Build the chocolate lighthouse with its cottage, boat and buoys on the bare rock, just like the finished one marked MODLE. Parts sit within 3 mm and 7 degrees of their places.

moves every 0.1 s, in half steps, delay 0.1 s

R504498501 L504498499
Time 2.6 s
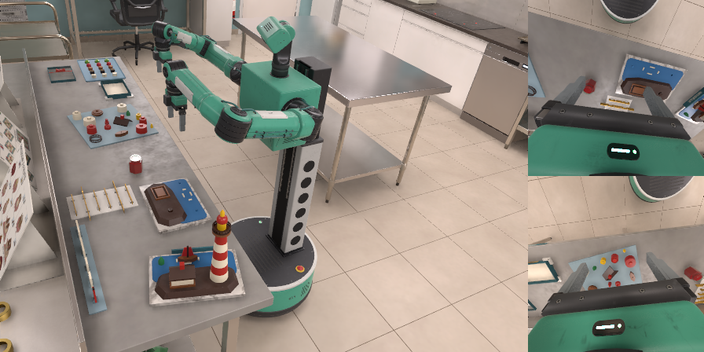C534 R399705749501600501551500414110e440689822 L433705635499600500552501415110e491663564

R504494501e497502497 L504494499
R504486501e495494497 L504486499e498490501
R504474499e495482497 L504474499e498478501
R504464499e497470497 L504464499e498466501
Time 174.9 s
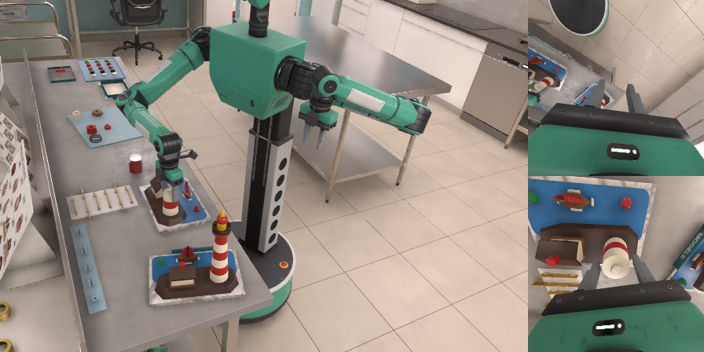C534 R436744568500600501566500425060e388694646 L555669552500600500579500439040e637648578

R491442511
R483446525e480486511
R465462546500502500500e468496536
R448484566
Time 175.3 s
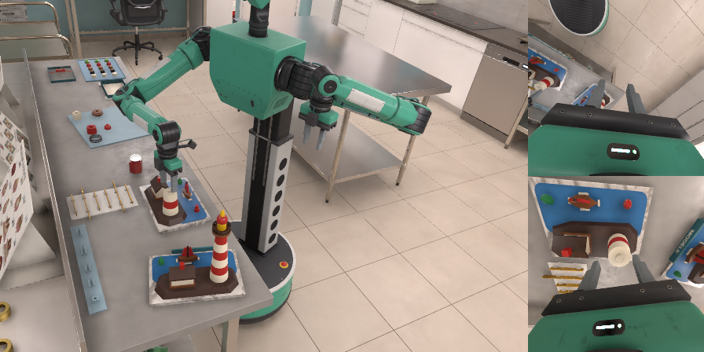C534 R434733570500600500566500425060e384690647 L555669552499600500579500439040e637648578

R436498579500504500500
R431504584500504500500
R431508584500504500500
R433510584502504499500
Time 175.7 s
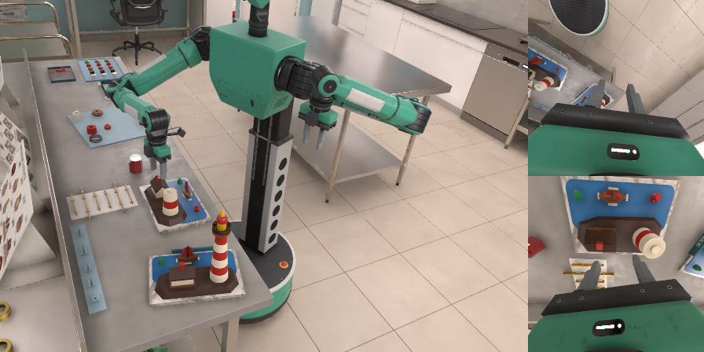C534 R421731586500600500564500423060e373689664 L555669552500600500579500439040e637648578

R431510584502504499500e463498597
R430510587500504500500e467496602
R430508587500506500500
R429508585
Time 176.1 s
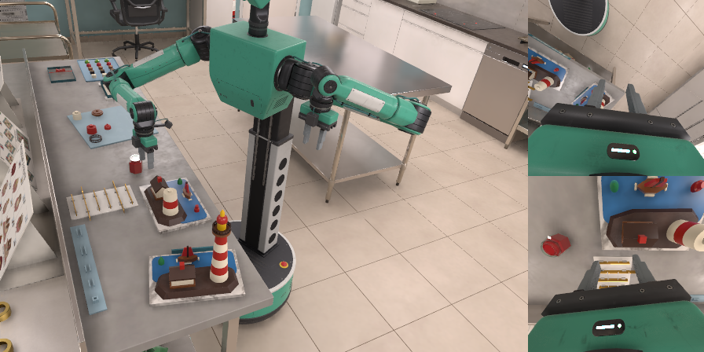C534 R406733604500600500562500421060e364689686 L555669552499600500579500439040e637648578

R431508584500504500500
R433510584500504500500
R431510584500504500500
R433510584502504499500
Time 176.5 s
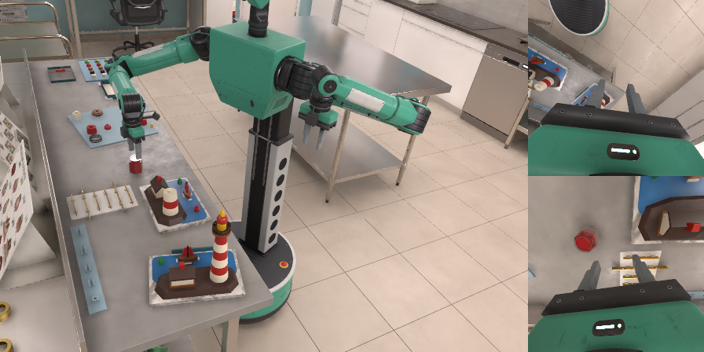C534 R391736623500600500559499419060e359683709 L555669552499600500579500439040e637649578

R431508584503504501500
R431508584501504502500
R433510584500504500500
R432510586500506500500
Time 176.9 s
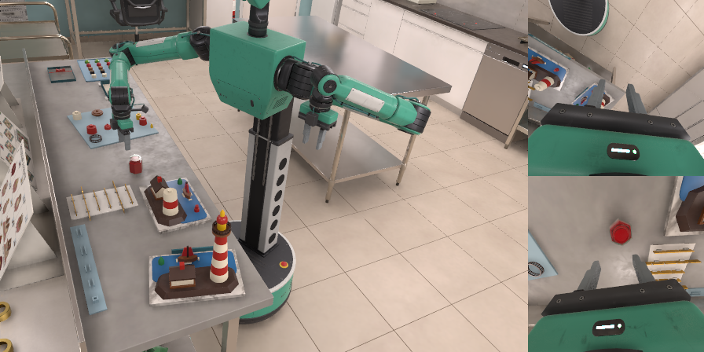C534 R376738641500600500557500418060e360674731 L555668552500600500579500439040e637649578

R431508584500506500500
R433508582500504500500
R433510584500504500500
R433510584500504500500
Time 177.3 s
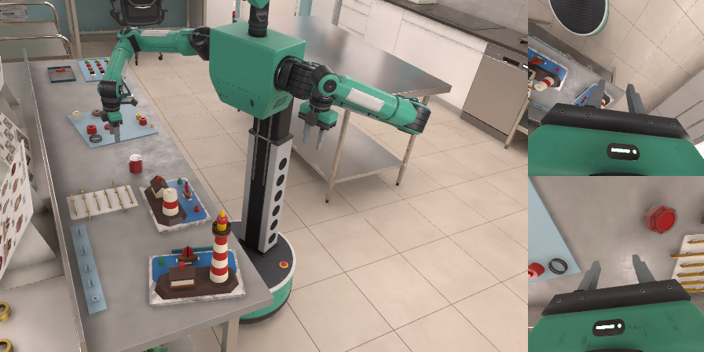C534 R361740659501600500553500415060e363663749 L555668552500600500579500439040e637648578

R431510584500504500500
R433508584500504500500
R433508584501504502500
R433508584501504502500
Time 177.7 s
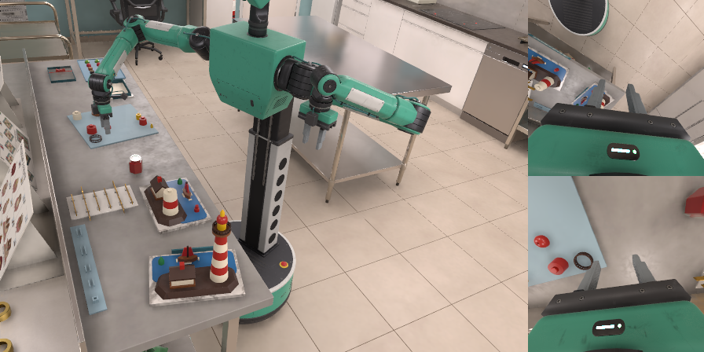C534 R346742678501600500551499414060e368653760 L555668552500600500579500439040e637648578

R433510584502504499500
R433512584500504500500
R436514580500504500500
R439514577501504502500
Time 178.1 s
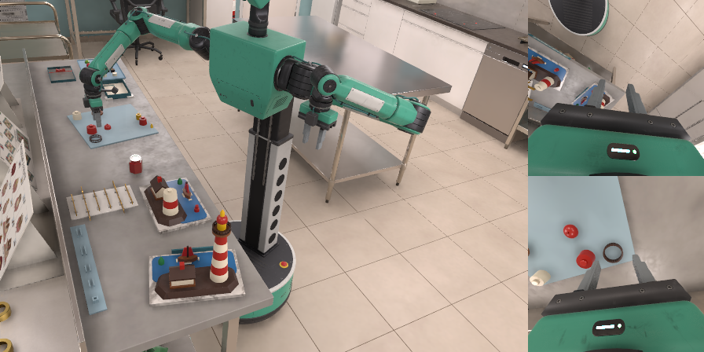C534 R331744696501600500548500412060e372646766 L555668552500600500579500439040e637648578

R450516563501504502500
R463516546
R481520525500502500500
R495522510
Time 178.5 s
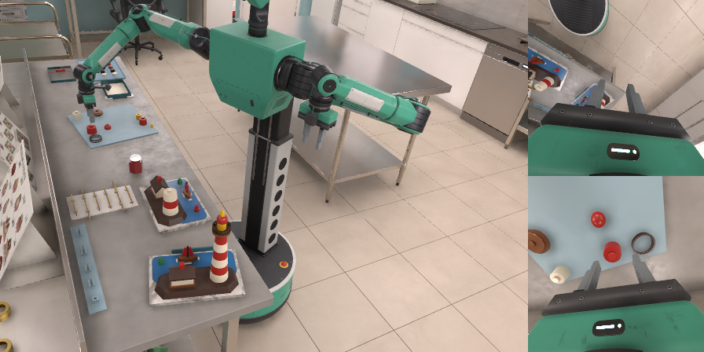C534 R320748710500600500546500411060e373644767 L555668552500600500579500439040e637648578

R501514502
R503504501
R503498501
hold
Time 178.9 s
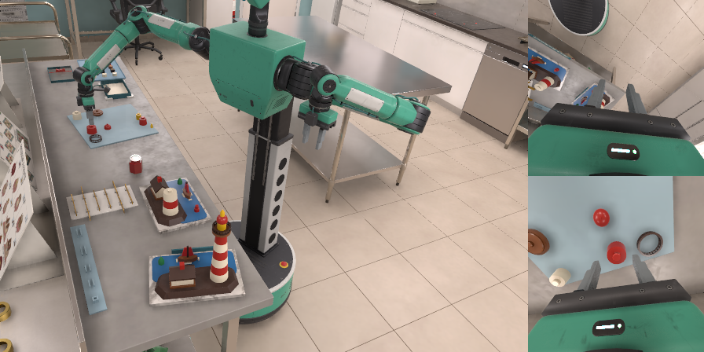C534 R319751711501600500546500411060e372646766 L555668552500600500579500439040e637648578

hold
hold
R502498499
R504498499
R504498499
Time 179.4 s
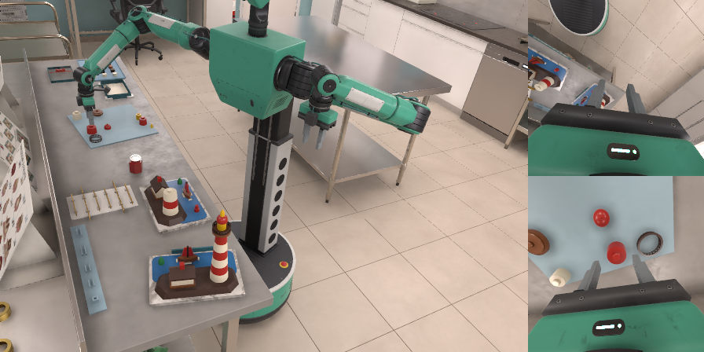C534 R319751711500600500545500411060e372646766 L555668552500600500579500439040e637648578

hold
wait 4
R502516499
R502534499
R502544499
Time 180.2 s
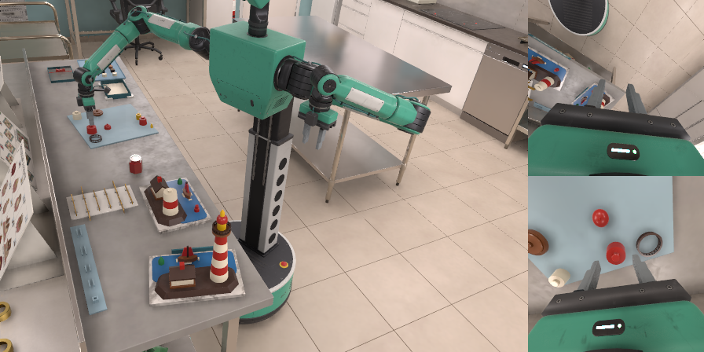C534 R319753711500600500545500411060e372647766 L555668552500600500579500439040e637648578

R500542500
R503534501
R503524503501500502500
R503510501
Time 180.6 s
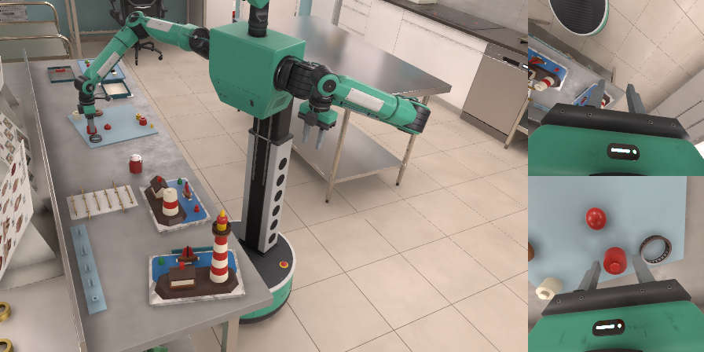C534 R319762710501600500546500411060e370651763 L555668552500600500579500439040e637648578

hold
R503498501
R501498502500500500460
R501498502500500500460
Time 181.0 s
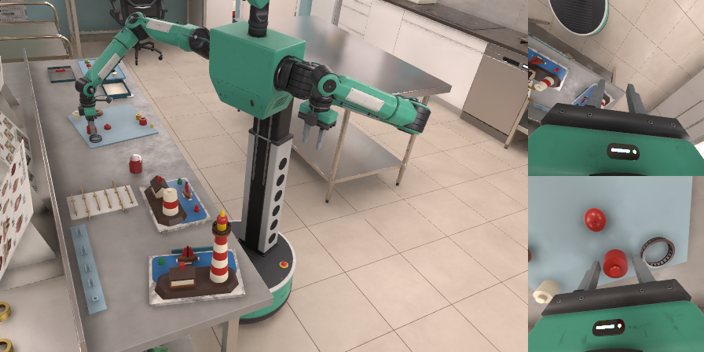C534 R319763711500600500546500411060e370652763 L555668552500600500579500439040e637648578

R502498499500500500460
R502498499500500500490
R503498501498500501490
R503498501498500501490
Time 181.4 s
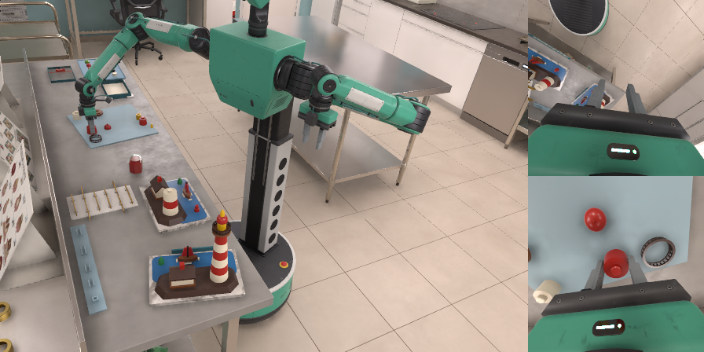C534 R319763710500600501546501411043e370652763 L555668552500600500579500439040e637648578

hold
hold
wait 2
R502478499
R505456496
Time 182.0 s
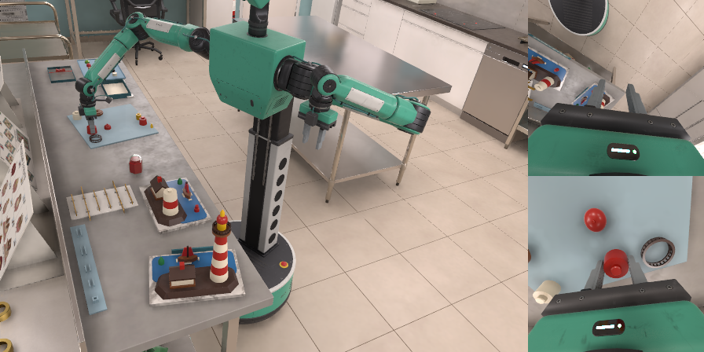C534 R319763711500600500546500411043e370652763 L555668552500600500579500439040e637648578

R519442481
R534436463500498500500
R545436447
R553438438500496500500
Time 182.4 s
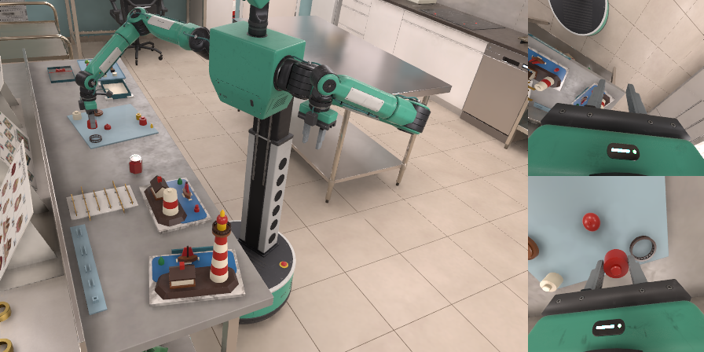C534 R323752706499600500546500411043e372647766 L555668552500600500579500439040e637648578

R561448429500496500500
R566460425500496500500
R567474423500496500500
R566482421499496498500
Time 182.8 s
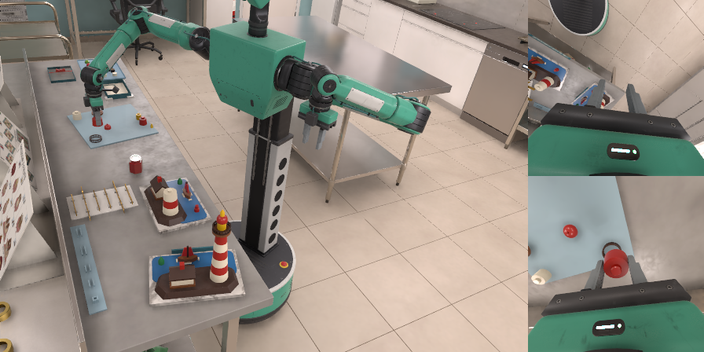C534 R335742691499600500548501412043e372646765 L555668552500600500579500439040e637648578

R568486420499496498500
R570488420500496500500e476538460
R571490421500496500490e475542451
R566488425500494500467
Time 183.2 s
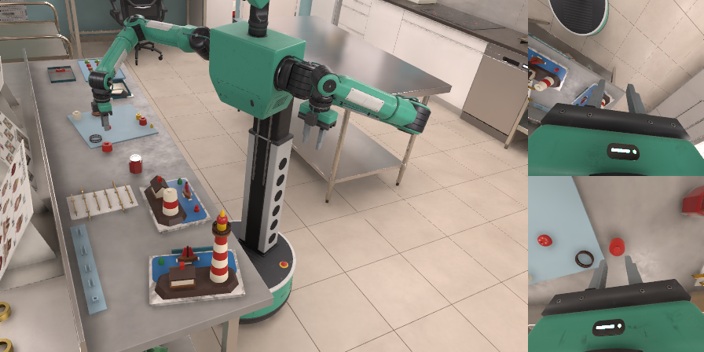C534 R350739673500600500551501414033e367655758 L555668552500600500579500439040e637648578

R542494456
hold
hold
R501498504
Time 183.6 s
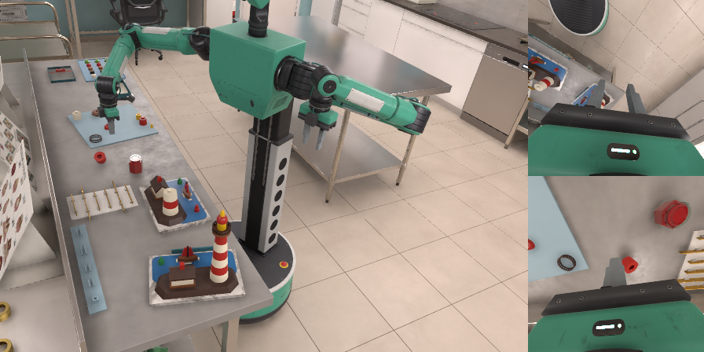C534 R359737662499600501553501415000e364661751 L555669552500600500579500439040e637648578

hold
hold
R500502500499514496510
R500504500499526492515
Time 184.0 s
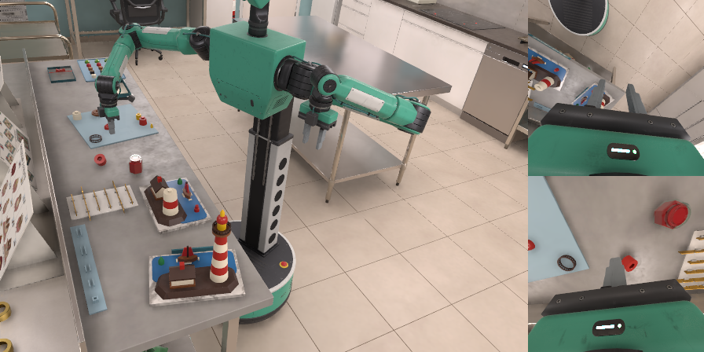C534 R359737662500600501553501415000e364661751 L555668552500600500579500439040e637648578

R500504500499532490500
R497502499497534491508
R497502499497534491500
R500504500499534490508
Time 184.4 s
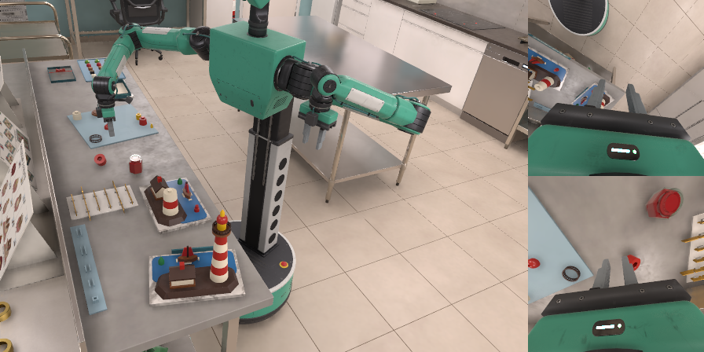C534 R358738662506600498532497405023e364661751 L555668552500600500579500439040e637648578

R500504500499534490500
R499504498496534489508
R499504498496534489500
R499504498499534490507
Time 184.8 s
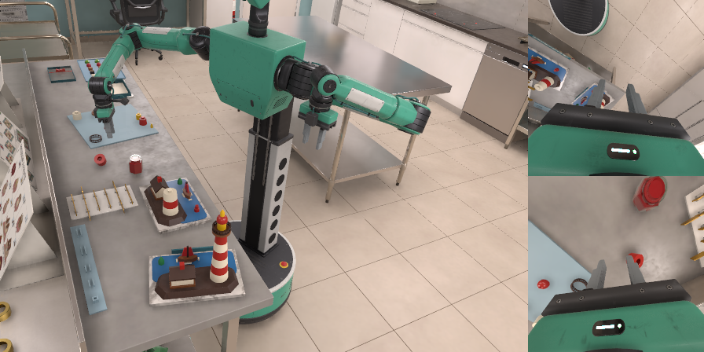C534 R358740661513599494506493400039e365661752 L555668552500600500579500439040e637648578

R499502498499534490500
R499502498497534491508
R497504499497534491500
R497504499499534490506
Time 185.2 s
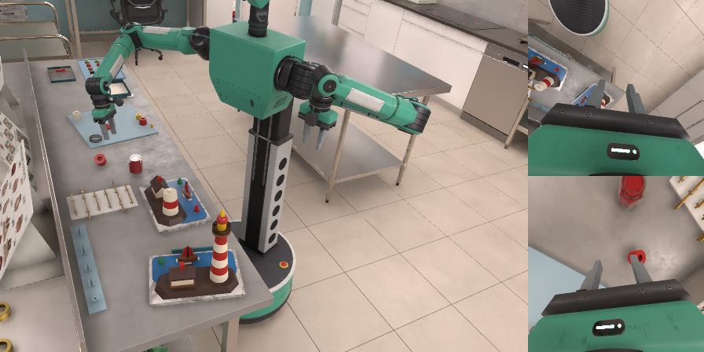C534 R357741660518598488480492402054e365661753 L555668552500600500579500439040e637648578

R499502496499534490500
R499502496496534489500
R497502499496534489500
R497502499497534491500
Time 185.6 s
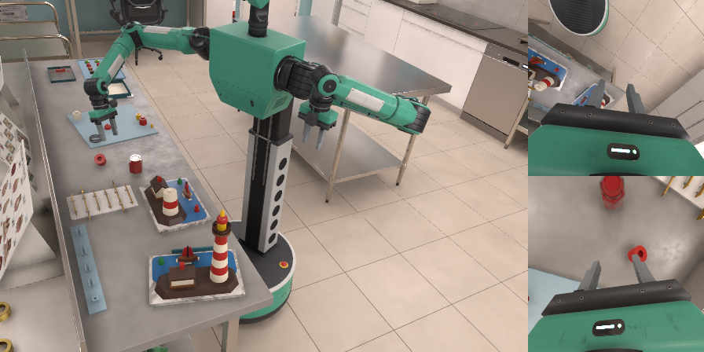C534 R357742659522596482454493411060e366660754 L555668552500600500579500439040e637648578

R499504498499534490500
R499504498499534490500
R499504496497534491500
R497504497497534491500
